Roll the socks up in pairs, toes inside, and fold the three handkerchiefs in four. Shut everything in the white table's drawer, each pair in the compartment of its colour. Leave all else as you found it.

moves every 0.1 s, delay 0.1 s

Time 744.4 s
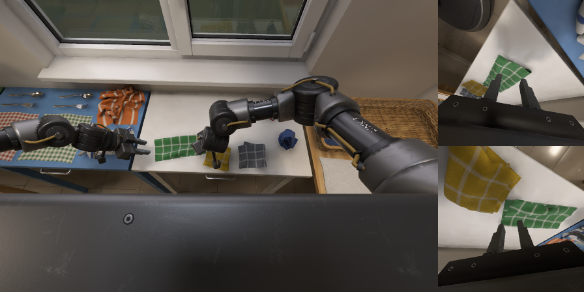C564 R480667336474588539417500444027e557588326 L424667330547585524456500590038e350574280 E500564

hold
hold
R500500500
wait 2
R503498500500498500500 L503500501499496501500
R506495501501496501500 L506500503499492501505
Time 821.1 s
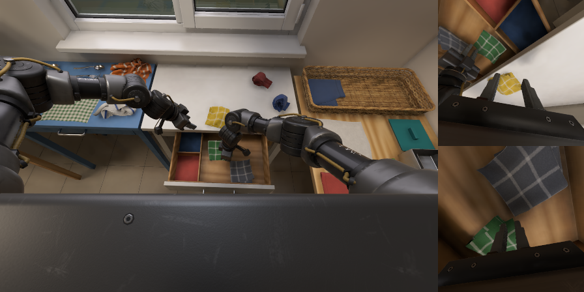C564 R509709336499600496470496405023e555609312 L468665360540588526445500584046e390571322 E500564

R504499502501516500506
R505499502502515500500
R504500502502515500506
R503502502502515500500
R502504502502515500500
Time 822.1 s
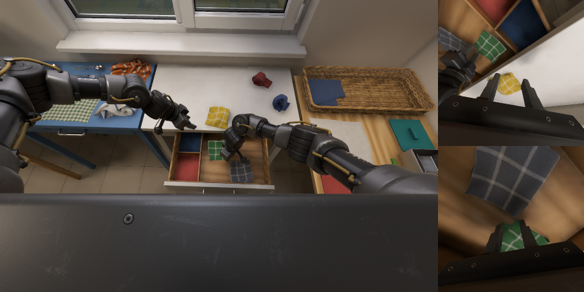C564 R512711338497600502432500427035e562614308 L468665360540588526445500584046e390571322 E500564

hold
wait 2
R500501500
R499503500
R499504500
R499504500
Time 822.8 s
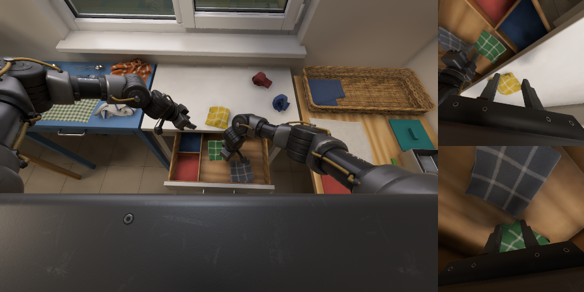C564 R512712338498600502432500427038e561614309 L468665360540588526445500584046e390571322 E500564

R500504500
R500504500
R500504501
R500505501
R500505500
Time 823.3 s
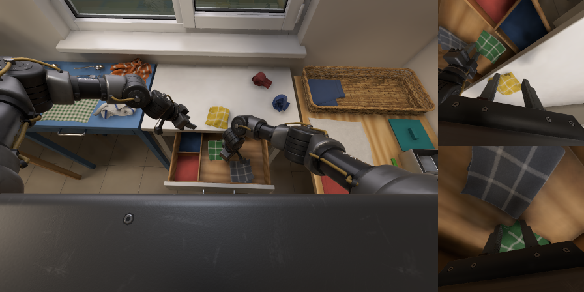C564 R511714339498600502432500427038e559614308 L468665360540588526445500584046e390571322 E500564

R500500500500500500497
hold
hold
R500500499500500500509
hold
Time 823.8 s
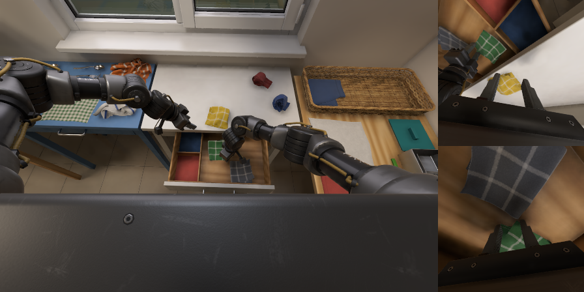C564 R511714339498600502432500427038e559614308 L468665360540588526445500584046e390571322 E500564

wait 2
R500501500
R500501500501500501493
hold
R500501500500500500500
hold
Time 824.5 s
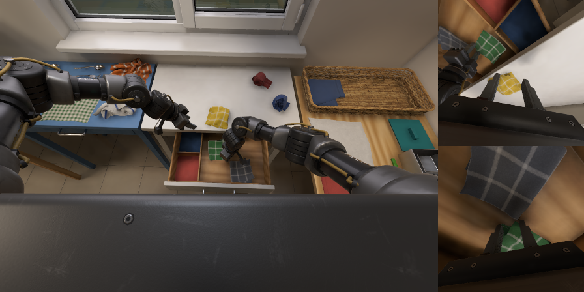C564 R511714339497600503432500427030e560614308 L468665360540588526445500584046e390571322 E500564

hold
hold
R501501500500500500496
hold
hold
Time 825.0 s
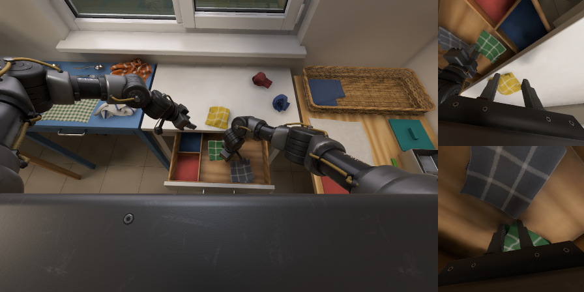C564 R511714339497600503432500427026e560614308 L468665360540588526445500584046e390571322 E500564

hold
R500501499500500500494
hold
hold
hold
R500501500499500500497
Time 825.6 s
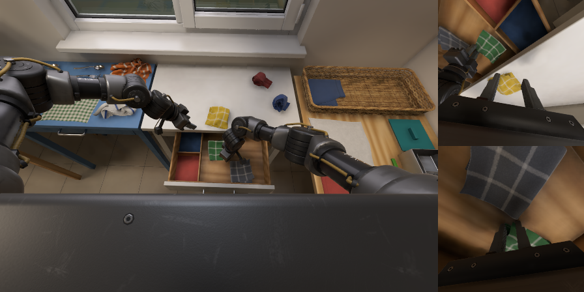C564 R511714339497600503432500427020e560614308 L468665360540588526445500584046e390571322 E500564

hold
R500501500500500500500
hold
hold
hold
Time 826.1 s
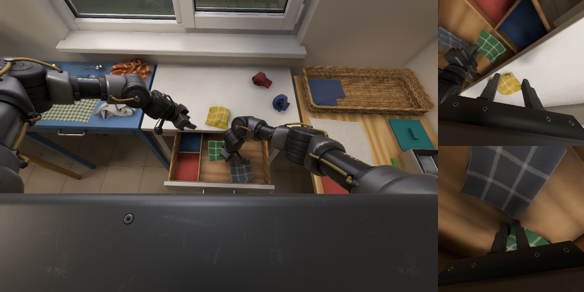C564 R511714339497600503432500426018e560614308 L468665360540588526445500584046e390571322 E500564

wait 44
R501501500500500500495
hold
hold
hold
hold
hold
hold
hold
R500497499
R501491499499499500497
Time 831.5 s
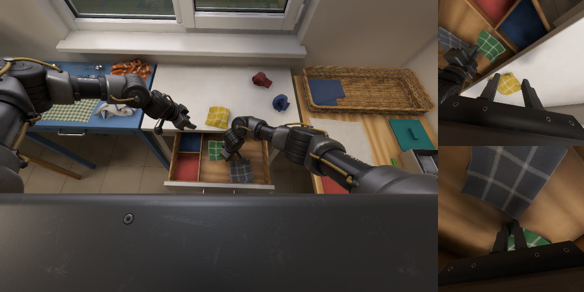C564 R511714339497600503432500426013e560614308 L468665360540588526445500584046e390571322 E500564

R503486498499497500494
R506483498498494500497
R509484497498491499508
R513486496498489499507
R514492495498487499500
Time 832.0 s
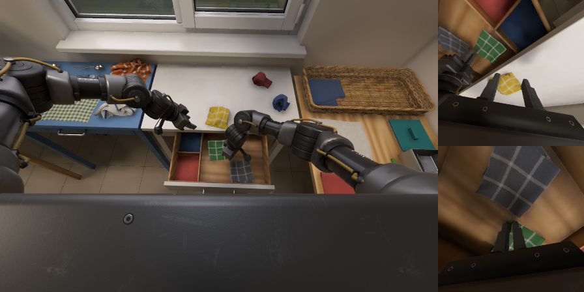C564 R514706337498600500440499420011e565612310 L468665360540588526445500584046e390571322 E500564

R515498497497485500500
R514501497497485500500
R516501497498485500500
R516501497498485500500
R516501498498485500497
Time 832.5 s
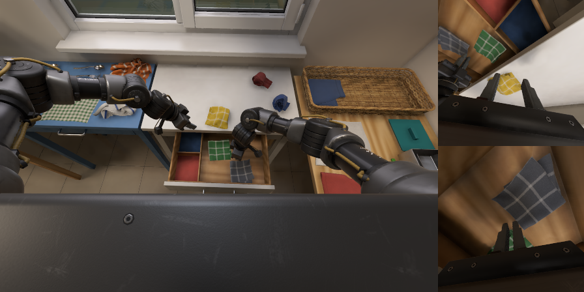C564 R522705335499600496464496407009e571610311 L468665360540588526445500584046e390571322 E500564

R516501498498485500500
R516502497498486501495
R517505497498487501500
R516508496498488501500
R512507497499491500500
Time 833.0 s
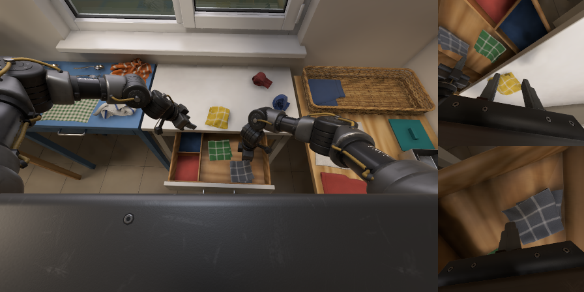C564 R531707334499600492490492401000e577608312 L468665360540588526445500584046e390571322 E500564

R509506498500494500500
R505503499
hold
hold
hold
R500501500499500500500
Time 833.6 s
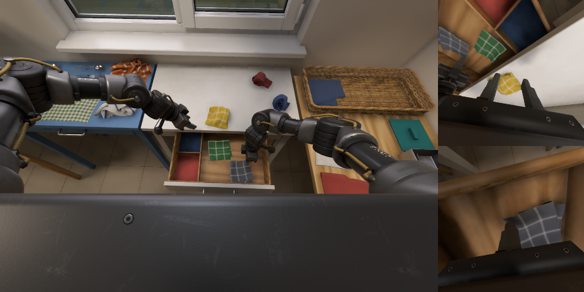C564 R534709333500600491497491400000e579608312 L468665360540588526445500584046e390571322 E500564

R500502500498500500500
R500503499497500500500
R501504498496500500500
R502504499496500500500
R501504500497500500500
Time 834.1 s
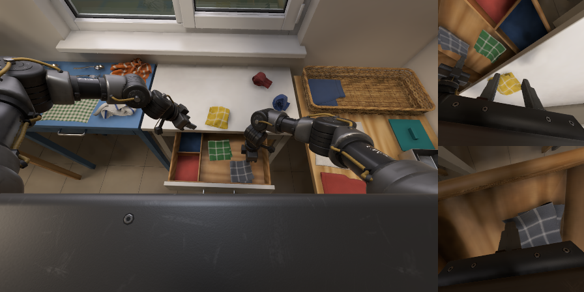C564 R535711333500599486497486401000e576608312 L468665360540588526445500584046e390571322 E500564

R500503499498500500500
R500504499
R500504500
R500504500
R500504500
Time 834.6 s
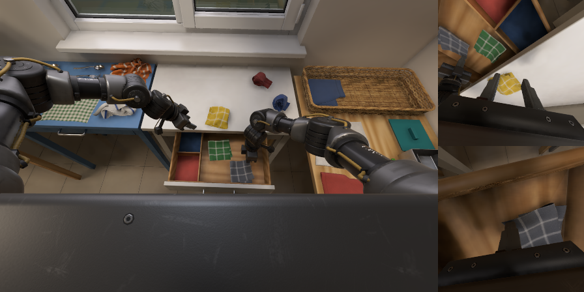C564 R535713333500599484497484401000e573609312 L468665360540588526445500584046e390571322 E500564

R500505500
R500504500
R500500500
hold
hold
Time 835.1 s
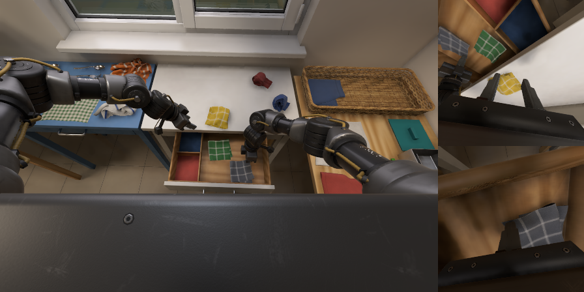C564 R535714333500599484497484401000e572609312 L468665360540588526445500584046e390571323 E500564

hold
hold
hold
R501501498
R501501497
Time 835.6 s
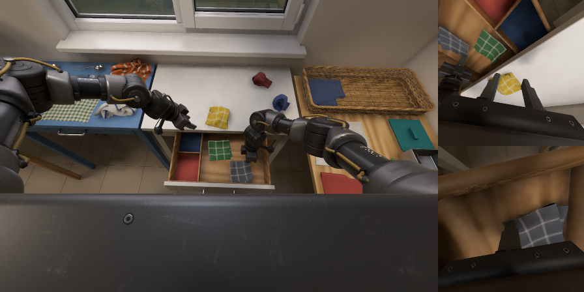C564 R535714333500599484497484401000e572609312 L468665360540588526445500584046e390571322 E500564

R501501495
R501501493
R501501492
R501501493
R501501493
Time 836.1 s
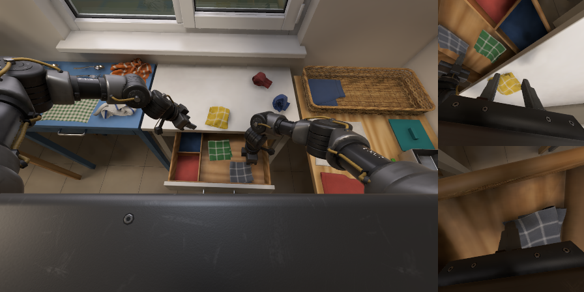C564 R535714330500599484497484401000e575610311 L468665360540588526445500584046e390571322 E500564

R501501493
R501501493
R501501493
R501501493
R500501493
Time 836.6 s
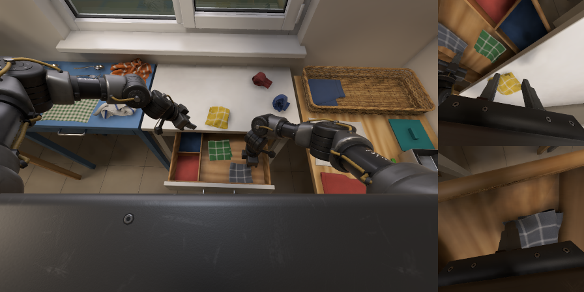C564 R535714327500599484497484401000e577611310 L468665360540588526445500584046e390571322 E500564

R501501494
R501501496
hold
R500501499
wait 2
R500501502
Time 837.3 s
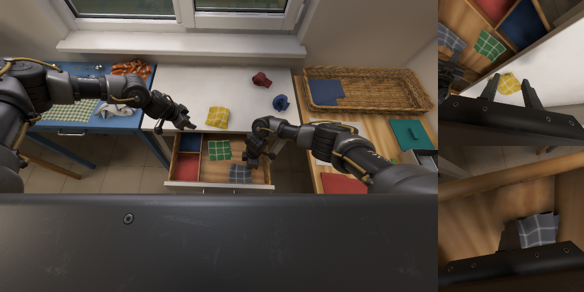C564 R536714325500599484497484401000e579611309 L468665360540588526445500584046e390571322 E500564

R500502504
R500502507
R500502509
R500502510
R500502509
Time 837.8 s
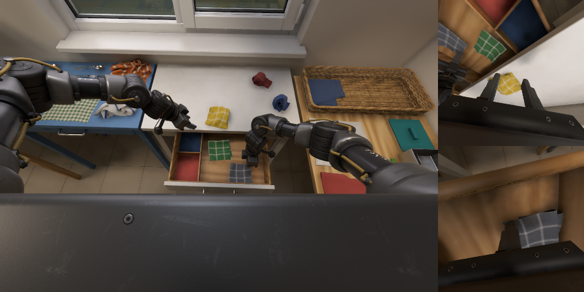C564 R535714328500599484497484401000e577611310 L468665360540588526445500584046e390571323 E500564

R500502509
R499502509501500500500
R499501509
R500500508501499500500
R500498506502498500500
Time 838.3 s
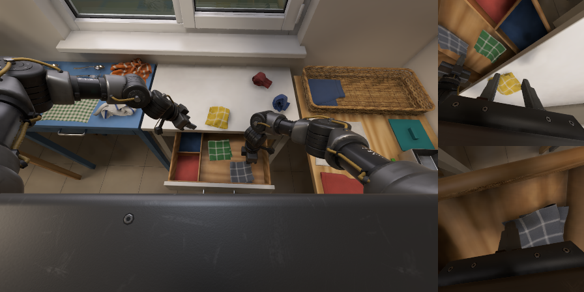C564 R535714332500599484497484401000e574610311 L468665360540588526445500584046e390571323 E500564

R500494503503498500510
R501492501503496501508
R503493501504494501519
R503495499505492500500
R504496497506491500523
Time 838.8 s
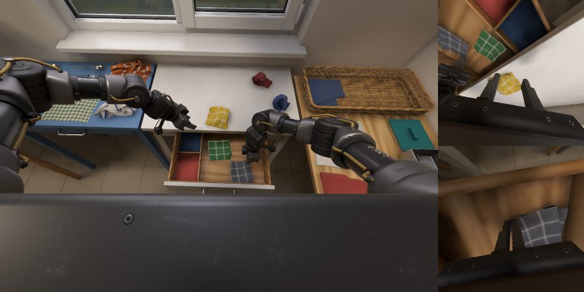C564 R536711333500599489504489401007e578609312 L468665360540588526445500584046e390571322 E500564

R505497497506491501500
R507498496505492501504
R505499496504494500500
R503499497502497500500
R501499499501499500500
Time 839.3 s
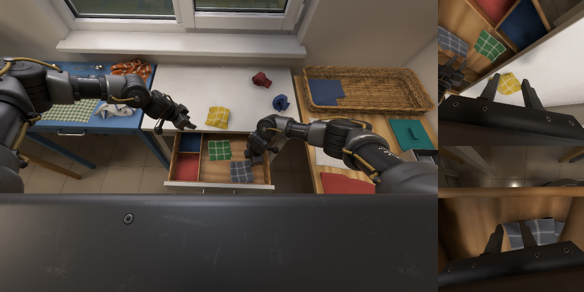C564 R538710332500600500519500402034e586608310 L468665360540588526445500584046e390571322 E500564

hold
hold
hold
R500499498499501500506
R499498495497502500516
R499498493496504500500
